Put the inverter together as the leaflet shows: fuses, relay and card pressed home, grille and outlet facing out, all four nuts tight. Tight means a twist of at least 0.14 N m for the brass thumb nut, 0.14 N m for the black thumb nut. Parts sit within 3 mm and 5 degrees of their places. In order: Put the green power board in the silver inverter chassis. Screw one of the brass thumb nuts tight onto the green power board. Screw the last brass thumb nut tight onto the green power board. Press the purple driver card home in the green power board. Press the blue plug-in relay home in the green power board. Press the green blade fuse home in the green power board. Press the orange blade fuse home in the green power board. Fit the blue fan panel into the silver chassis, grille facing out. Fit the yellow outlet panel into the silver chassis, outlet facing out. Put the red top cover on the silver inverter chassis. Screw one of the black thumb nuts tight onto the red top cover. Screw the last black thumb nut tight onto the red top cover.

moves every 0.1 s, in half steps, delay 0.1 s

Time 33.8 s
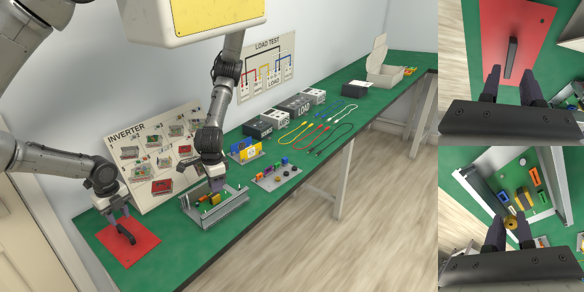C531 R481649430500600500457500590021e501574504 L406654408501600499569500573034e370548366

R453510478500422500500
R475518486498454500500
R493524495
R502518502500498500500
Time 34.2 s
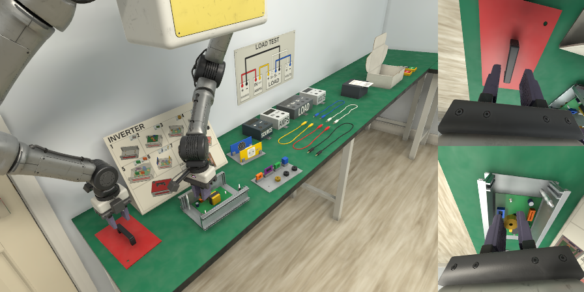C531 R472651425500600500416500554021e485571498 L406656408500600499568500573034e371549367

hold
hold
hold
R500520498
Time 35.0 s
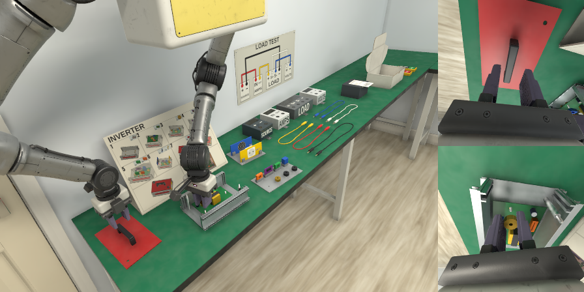C531 R472660425500600500415500553021e486572494 L407656409500600499569500573034e371549367

R500520500
R500514500
R500512498500508500500
R500508498500550500500
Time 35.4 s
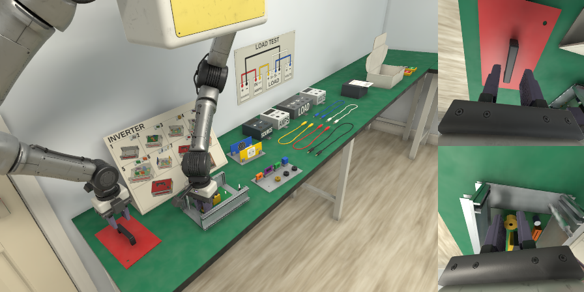C531 R472665425500600500415500553021e488574491 L407656409500600499569500573034e371549367

R500502498498594500500
R500502498498616500500
R500502498500620500500
R500502498500620500500
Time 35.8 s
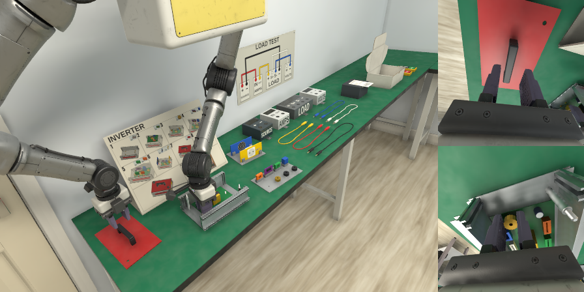C531 R472666425500600500457500590021e497577490 L407656409501600499569500573034e371549367

R498502498500620500500
R498502498500620500500
R498502498500620500500
R498502498500622500500
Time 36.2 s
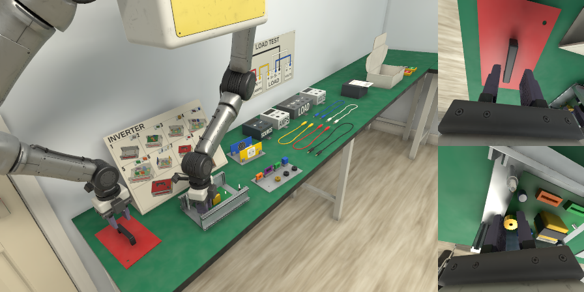C531 R472666425500600500542500591021e512581485 L407656409501600499569500573034e371549367

R498502498500622500500
R498502498500620500500
R498502498500620500500
R498502498500620500500
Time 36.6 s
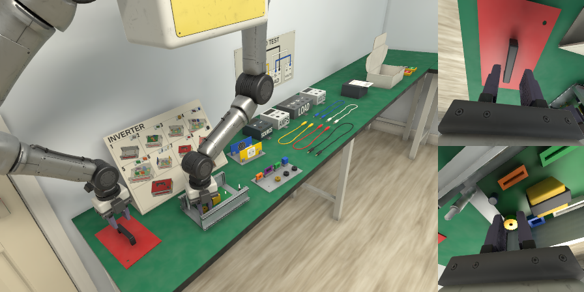C531 R472666425500600500597500524021e524582475 L407656409501600499569500573034e371549367

R498502498500620500500
R498502498500620500500
R498502498498620500500
R498502498498620500500
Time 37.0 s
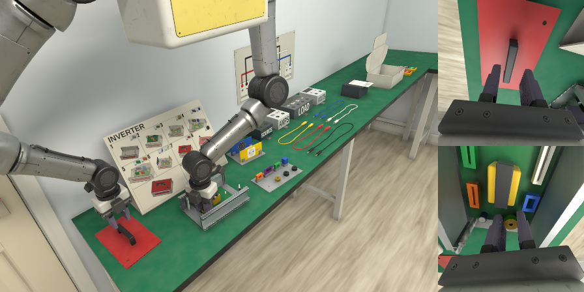C531 R472666425500600500580500440021e533581463 L407656409501600499569500573034e371549367

R498500498500620500500
R498500498500620500500
R498500498500622500500e508480433
R498500498500620500500
